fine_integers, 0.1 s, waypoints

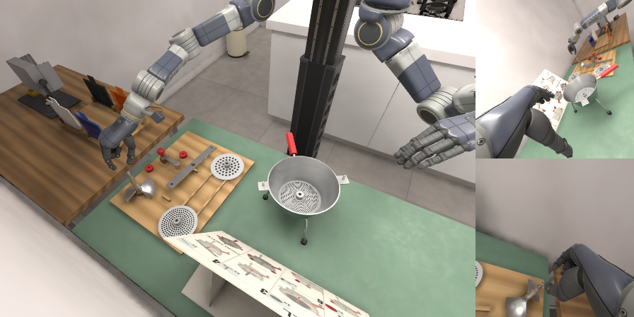R 774 -217 169, 27 0 -96, 95 -19 27, 16, tips 15 25 125, 15 68 126, 6 44 75, -10 40 66, -22 39 60. L 405 443 277, 26 -23 -94, -69 63 -35, 96, tips 15 12 123, 21 -106 124, 4 -106 125, -13 -107 122, -28 -104 102. Base. Camera 916 357 710, -49 -43 -76, -60 80 -5
77376,-21689,16876,22719,18794,3118,1591,1474,2512,12466,1518,6825,12574,626,4380,7462,-964,4029,6592,-2151,3926,5979,40505,44343,27708,-11954,27060,-4825,9600,1501,1198,12309,2112,-10565,12424,397,-10618,12530,-1256,-10691,12154,-2815,-10436,10223,0,0,0

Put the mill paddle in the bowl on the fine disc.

77376,-21689,15676,23447,19388,1649,1565,1506,2460,12463,1524,6829,12551,620,4328,7437,-968,3953,6589,-2114,3872,5946,40520,44411,27705,-12031,27148,-4760,9600,1500,1195,12310,2112,-10563,12425,397,-10616,12531,-1257,-10692,12153,-2815,-10435,10223,-49,59,2
